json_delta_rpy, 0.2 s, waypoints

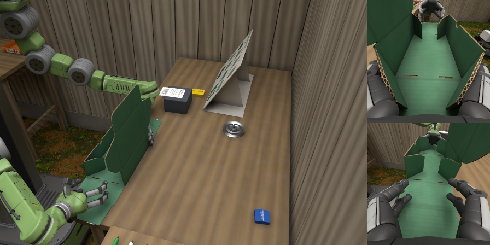R 527 -242 830, 7 92 -39, 99 -1 14, 80, tips 18 -48 146, 18 48 146, -18 48 147, -18 -48 146. L 556 50 805, -6 -92 -38, -100 7 0, 126, tips 18 83 140, 18 -85 138, -18 -83 140, -18 83 140. Base. Camera 973 -842 1640, -17 77 -61, 98 21 0

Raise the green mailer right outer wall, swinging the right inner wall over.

{"right": {"position": {"x": -6.8, "y": -16.5, "z": 8.4}, "rotation": {"roll": -4.1, "pitch": -6.9, "yaw": 4.8}, "grip": 0.64, "thumb": {"thumb_x": 0.0, "thumb_y": -0.8, "thumb_z": 0.0}, "index": {"index_x": 0.0, "index_y": 0.6, "index_z": 0.0}, "middle": {"middle_x": 0.0, "middle_y": 0.7, "middle_z": 0.0}, "ring": {"ring_x": 0.0, "ring_y": -0.7, "ring_z": 0.0}}, "left": {"position": {"x": 0.1, "y": 0.1, "z": 0.0}, "rotation": {"roll": -0.1, "pitch": 0.0, "yaw": 0.0}, "thumb": {"thumb_x": 0.1, "thumb_y": -2.0, "thumb_z": 1.0}, "index": {"index_x": 0.0, "index_y": 3.5, "index_z": 1.8}, "middle": {"middle_x": 0.0, "middle_y": 18.9, "middle_z": 6.9}, "ring": {"ring_x": 0.0, "ring_y": -18.1, "ring_z": 7.0}}}
